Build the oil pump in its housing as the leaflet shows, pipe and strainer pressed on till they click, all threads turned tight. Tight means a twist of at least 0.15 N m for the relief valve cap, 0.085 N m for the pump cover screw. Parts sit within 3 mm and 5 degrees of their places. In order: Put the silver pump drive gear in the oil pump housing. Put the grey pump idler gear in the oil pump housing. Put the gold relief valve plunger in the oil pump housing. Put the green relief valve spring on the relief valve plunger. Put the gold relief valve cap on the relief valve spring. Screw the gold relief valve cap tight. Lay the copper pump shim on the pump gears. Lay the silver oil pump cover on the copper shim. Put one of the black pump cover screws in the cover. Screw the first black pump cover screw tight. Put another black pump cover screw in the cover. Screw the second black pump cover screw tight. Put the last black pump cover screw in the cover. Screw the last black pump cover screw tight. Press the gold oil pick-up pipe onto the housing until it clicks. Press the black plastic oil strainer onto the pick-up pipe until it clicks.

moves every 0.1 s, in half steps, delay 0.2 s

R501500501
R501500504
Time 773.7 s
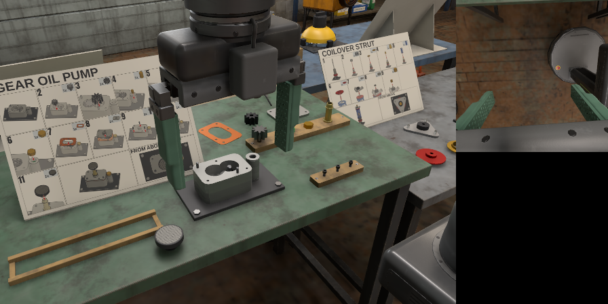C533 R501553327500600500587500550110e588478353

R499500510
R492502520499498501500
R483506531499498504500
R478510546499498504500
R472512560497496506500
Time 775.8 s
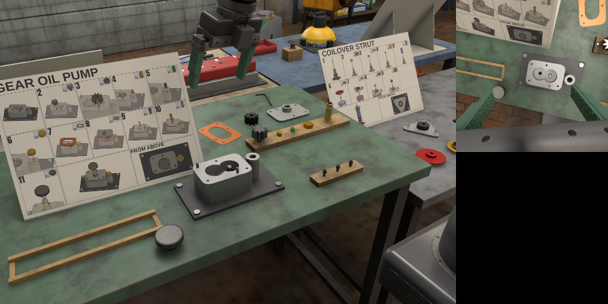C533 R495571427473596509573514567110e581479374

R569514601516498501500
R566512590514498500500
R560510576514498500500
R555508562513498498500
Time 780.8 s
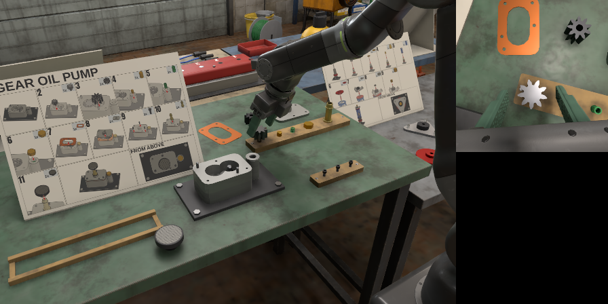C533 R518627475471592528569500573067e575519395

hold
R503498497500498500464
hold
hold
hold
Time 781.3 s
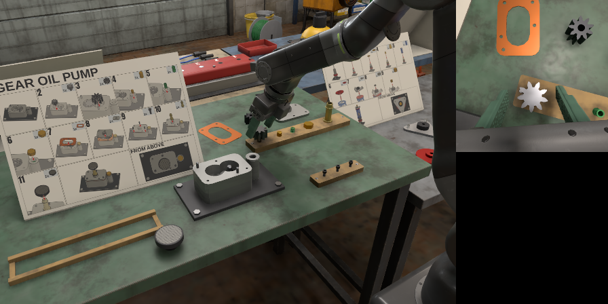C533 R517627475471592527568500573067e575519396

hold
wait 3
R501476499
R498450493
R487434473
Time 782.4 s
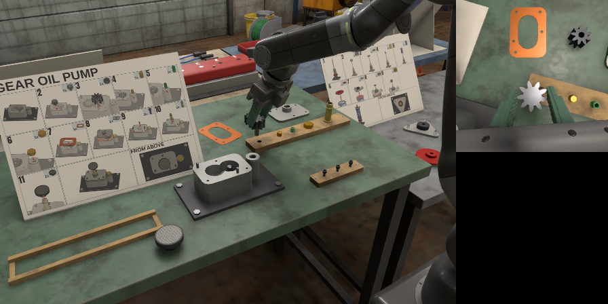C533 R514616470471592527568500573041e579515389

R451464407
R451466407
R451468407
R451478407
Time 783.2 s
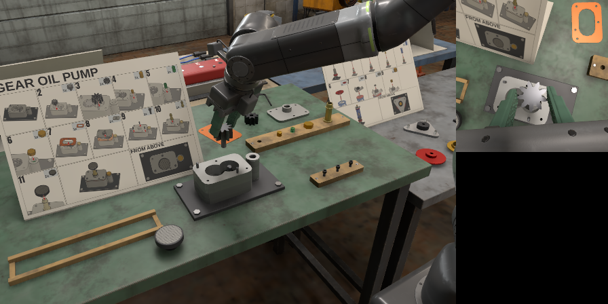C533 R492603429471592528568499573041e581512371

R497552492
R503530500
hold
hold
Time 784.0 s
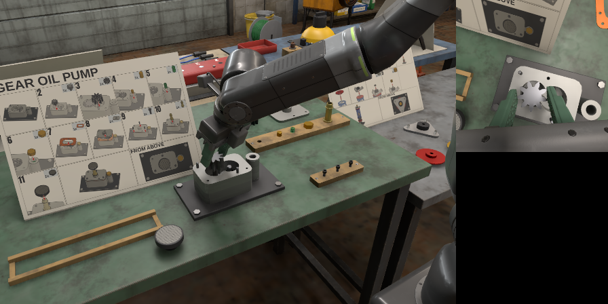C533 R489616424471592528568499573041e576513372

R503518500
R503516500
R503514500
R504514499
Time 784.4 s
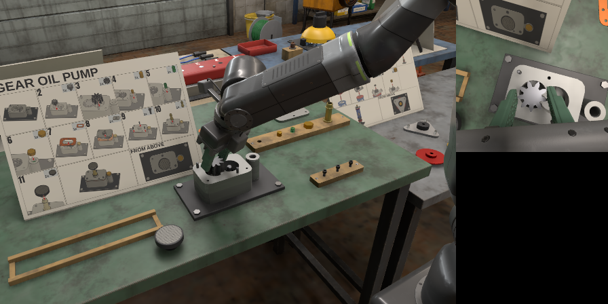C533 R489619424471592528568499573041e574514372

R504508499499500501500
hold
hold
hold
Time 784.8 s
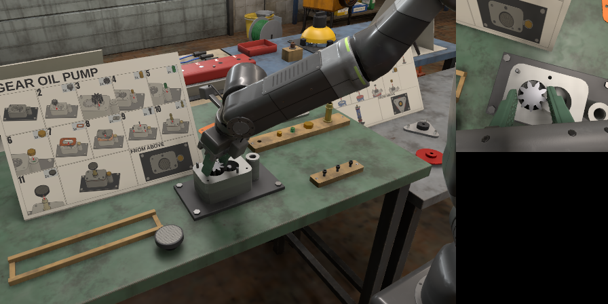C533 R489622424470591528568500573041e573514373

R501500499500500500513
hold
hold
hold
hold
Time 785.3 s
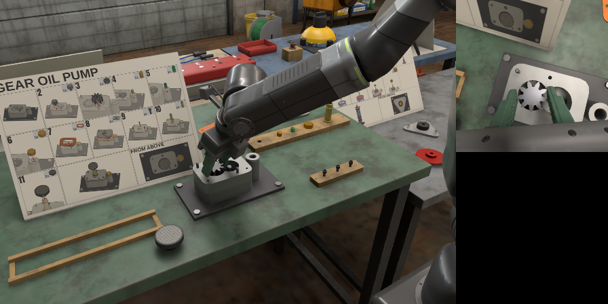C533 R489622424470591528568500573041e573514373

R503498500
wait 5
R503498503
hold
hold
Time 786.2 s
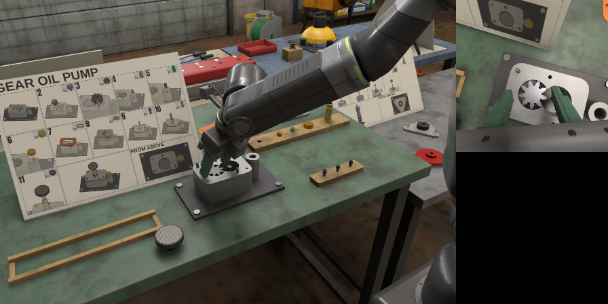C533 R489622424470591528568500573054e573514373

hold
R506470511
R512444528500502500512
R522446558500504500500
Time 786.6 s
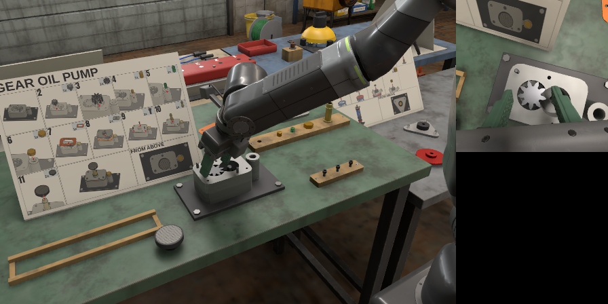C533 R490620425470591528568500573054e574514373

R531468583500506500500
R535490596500508500500
R535504599501510499500
R534512600501510499500
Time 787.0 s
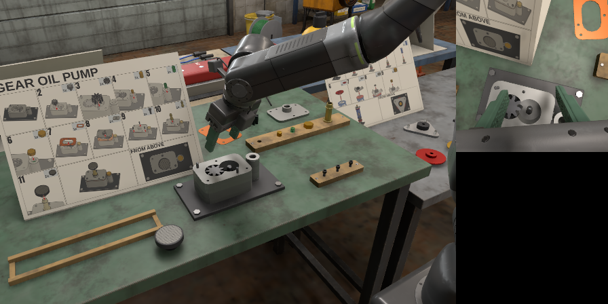C533 R495612441471591529571500570066e577513377

R537514600500510500500
R537514600501508501500
R535512599503508500500
R537512597503508500500
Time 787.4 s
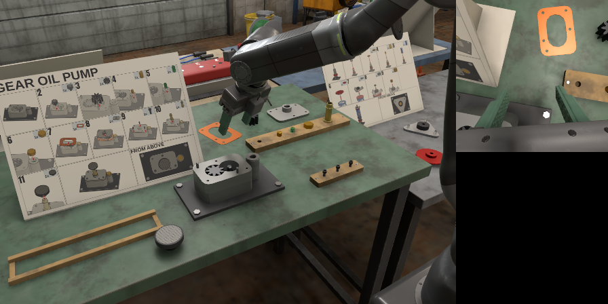C533 R503615463474591530576500565066e574516386

R537514597501510501500
R535514599501510501500
R535516599501508501500
R532522596501508501500
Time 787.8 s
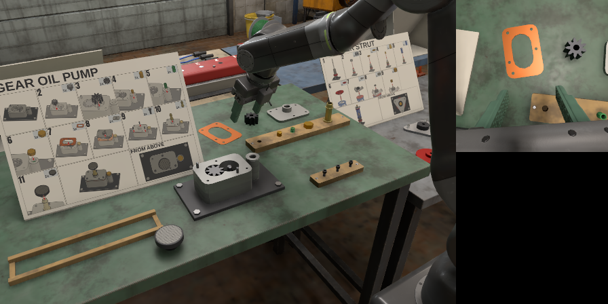C533 R510618484475591533580500560066e571521398

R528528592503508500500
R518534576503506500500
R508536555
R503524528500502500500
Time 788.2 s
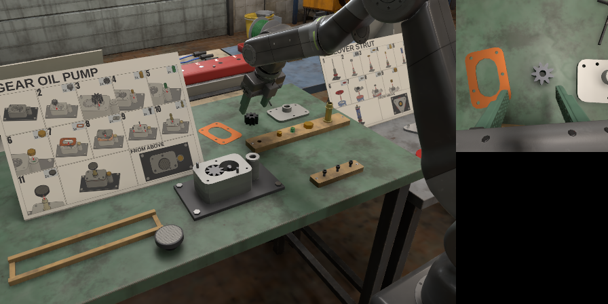C533 R516625504477591535583500556066e568528411

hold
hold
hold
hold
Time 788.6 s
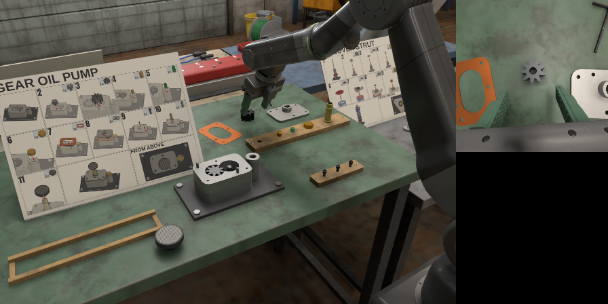C533 R516628507477591535583500555066e566531414

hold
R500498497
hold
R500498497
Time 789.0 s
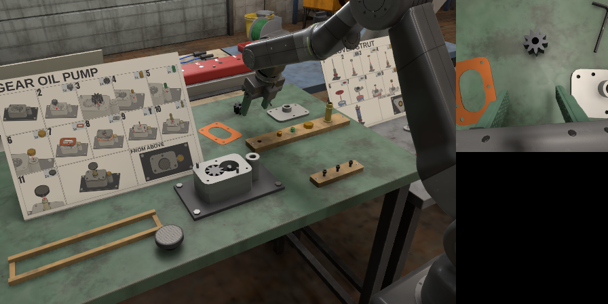C533 R516628507477591535583500555066e566531414

hold
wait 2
R495484517501496501500
R488472538501492501500
R478480560500486500500
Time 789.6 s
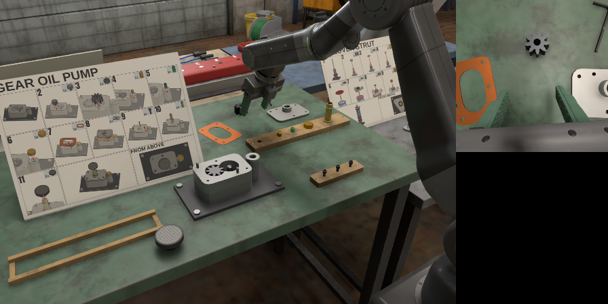C533 R515627509476591535583500556066e566531415

R474496570500484500500
R477514561501486501500
R481520543501490501500
R490514521
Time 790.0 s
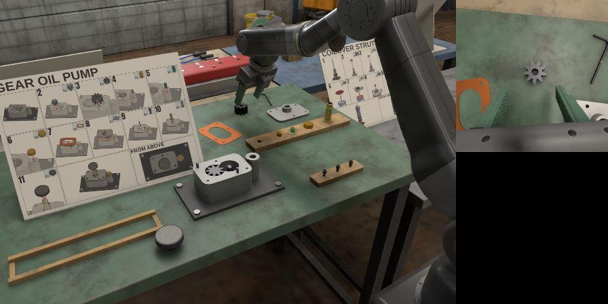C533 R510626522473591532577500564066e563539424

hold
hold
hold
R494516506
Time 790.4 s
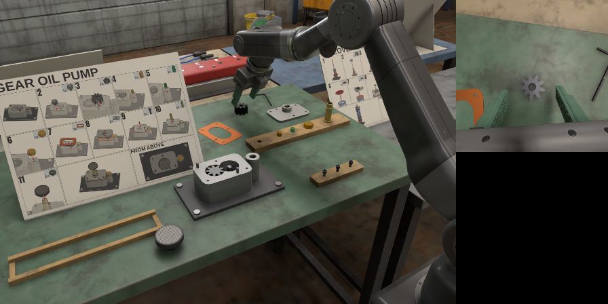C533 R509628525472591532575500566066e562542427

R489530511
R489532511
R493522507
R499510501501500501500
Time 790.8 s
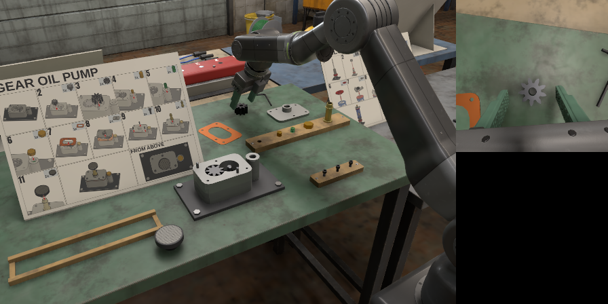C533 R507632527472591532575500566066e560545429

hold
R501498499
R501500499500500500464
hold
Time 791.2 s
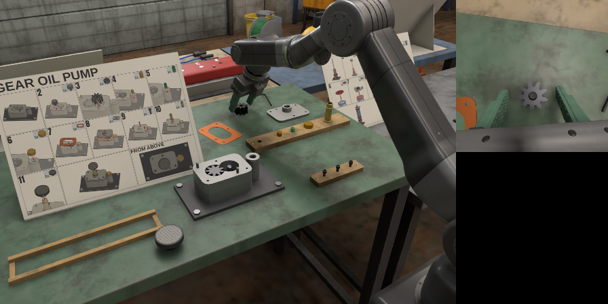C533 R506634527471590532575500566066e559547430

R501498499
hold
hold
hold
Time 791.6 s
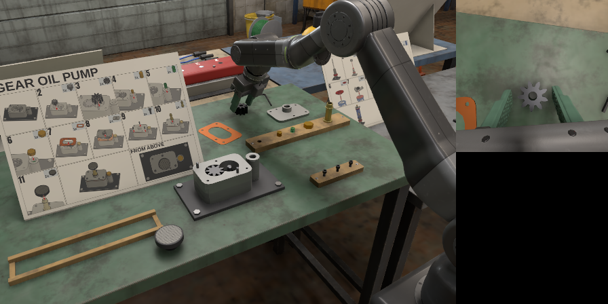C533 R506635527472590532575500566041e559547430

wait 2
R500474480
R497450458
R495442431501498499500
R493456410500496500500
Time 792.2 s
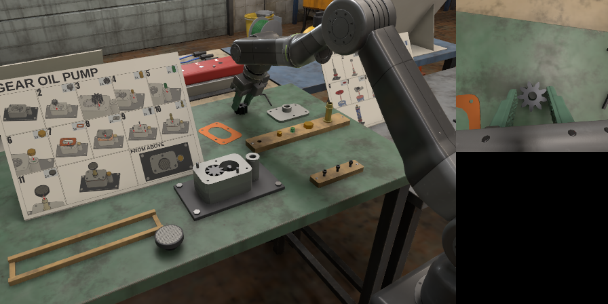C533 R506630523471590532575500566041e560543426

R490466398
R493472395500498500500
R493476395500496500500
R493478395500496500500
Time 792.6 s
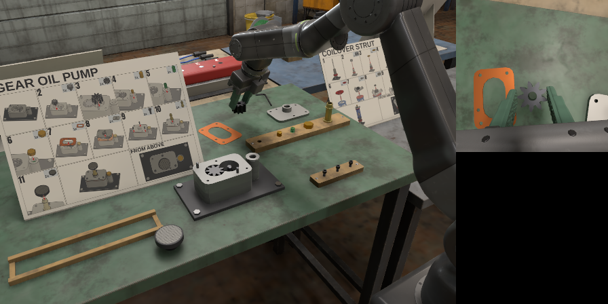C533 R504622503471590532574500567041e564530411

R493478395
R492478394499496499500
R492478394
R493478395499496501500
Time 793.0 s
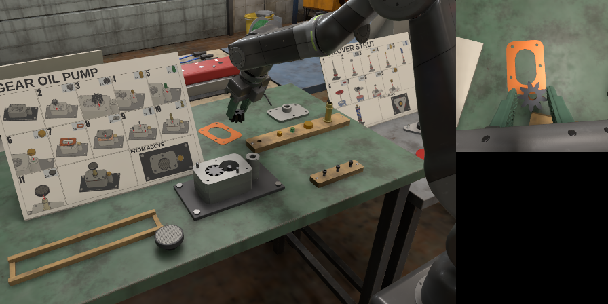C533 R502618480470590532572499569041e569521397

R493478395
R492478397500498500500
R492478397500496500500
R493480395
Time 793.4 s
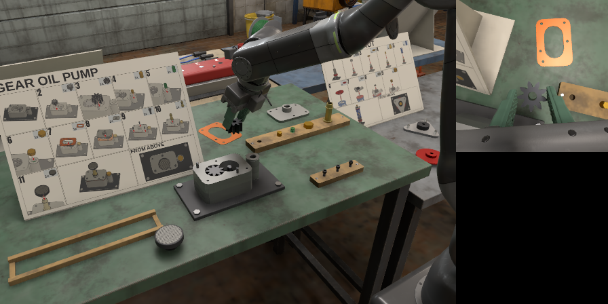C533 R500614458470590531571500571041e575515383

R494484394500496500500
R493494398
R495512419497498500500
R496528446497498500500
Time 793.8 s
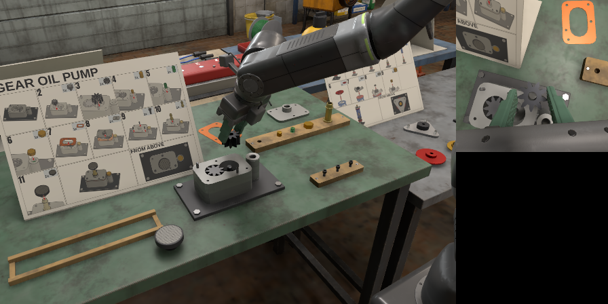C533 R498611436469590531569499572041e582512373

R498524473
hold
hold
hold
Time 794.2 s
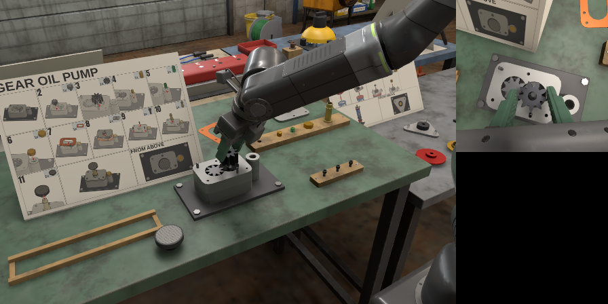C533 R497615428469590529568500573041e582512372

hold
hold
R504498501
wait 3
R500506500
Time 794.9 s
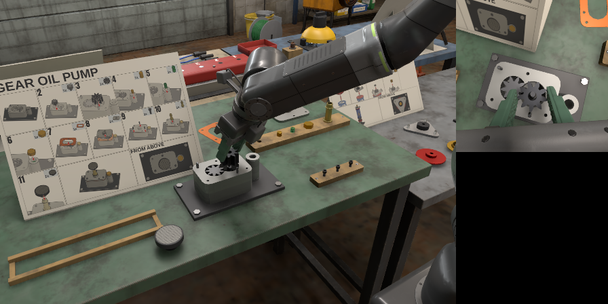C533 R497615428469590529568500573041e582512372

R500516500501498501500
R501520501
R503518500
R503516500
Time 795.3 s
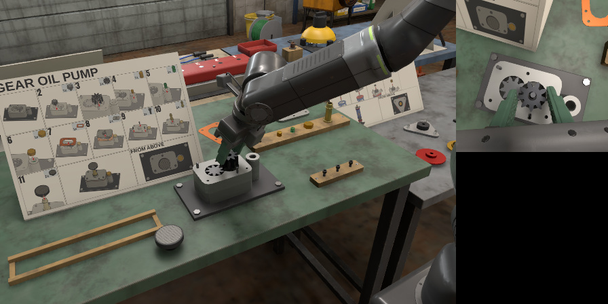C533 R497618428468590530568500573041e581512372

R503516500
R501510501
hold
hold
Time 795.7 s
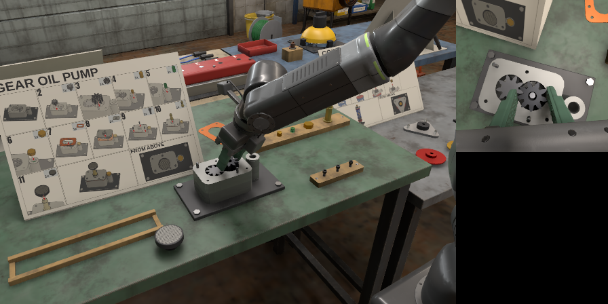C533 R497622429468590530568500573041e578513373

hold
R503498500500500500513
hold
hold
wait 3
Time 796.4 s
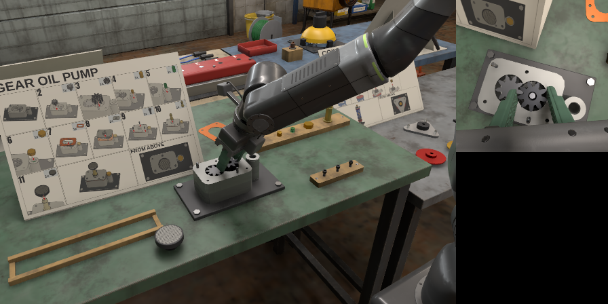C533 R497622429468590529568500574054e578513373

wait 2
R514476514
R530458535500502500480
R550462557500504500500
R560480573499504499500
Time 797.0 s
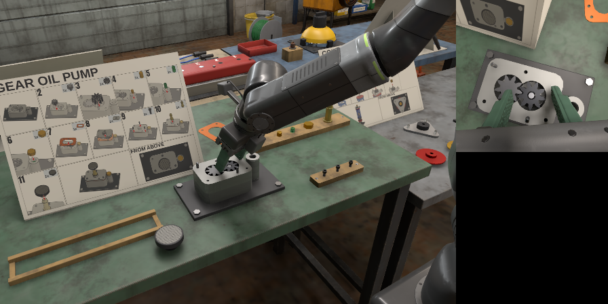C533 R499618431468590530568500573054e582512373

R566492581499504499500
R569498581499506499500
R569500581500506497500
R569502581500504497500
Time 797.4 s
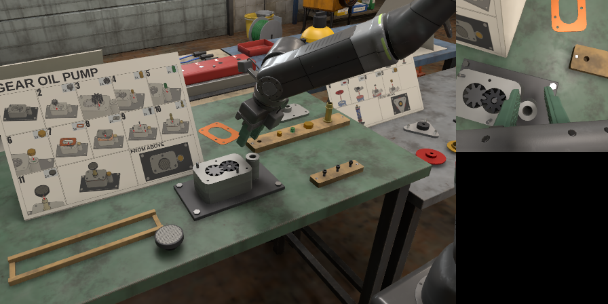C533 R512615446469591529570501571034e586511376

R568506583500504497500
R565510583501506499500
R556522583500506500500
R546536579499504499500
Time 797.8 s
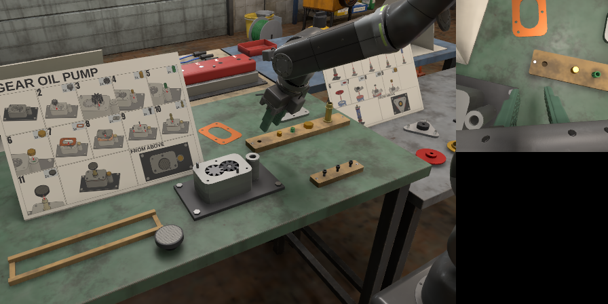C533 R526616464472591530572500569034e587512383

R528548563
R509550542501502499500
R500532520
hold
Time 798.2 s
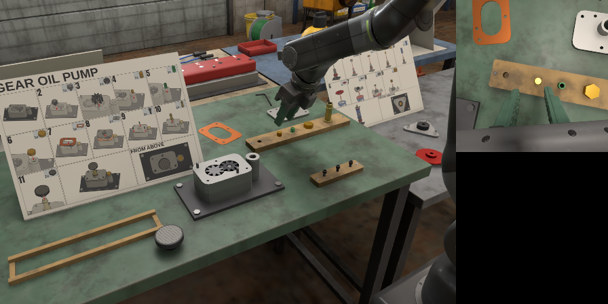C533 R534624479473592529574501567034e582516395

hold
hold
hold
hold
